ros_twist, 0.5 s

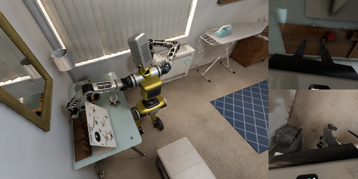R 460 -283 951, 0 0 -100, -79 -62 0, 64. L 102 703 822, 0 0 -100, -98 22 0, 43. Base. Camera -714 399 1947, 61 -22 -76, -42 -90 -7

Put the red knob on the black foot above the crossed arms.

right_twist: {linear: {x: 0.000, y: 0.000, z: 0.000}, angular: {x: 0.00, y: 0.00, z: 0.00}}
right_gripper: {position: 0.064}
left_twist: {linear: {x: -0.126, y: -0.020, z: 0.003}, angular: {x: 0.02, y: 0.01, z: -0.06}}
left_gripper: {position: 0.043}
cmd_vel: {linear: {x: 0.000, y: 0.000}, angular: {z: 0.000}}
